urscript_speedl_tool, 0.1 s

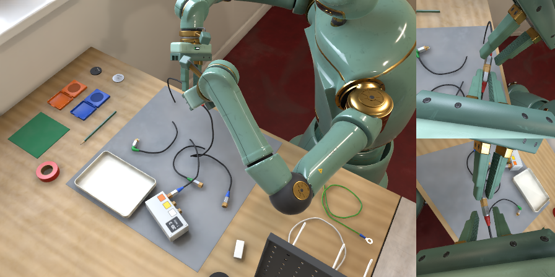R -47 742 737, -2 77 -64, -76 -43 -49, 29. L -27 742 695, -25 82 52, 82 -10 56, 13. Camera 885, 0 80 60, 100 0 0

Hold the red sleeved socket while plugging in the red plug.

speedl(in_tool([-0.021, -0.003, -0.084, 0.00, 0.00, 0.00]), a=5) # right
rq_move(188) # right
speedl(in_tool([-0.001, 0.004, 0.011, 0.00, 0.00, 0.00]), a=5) # left
rq_move(254) # left
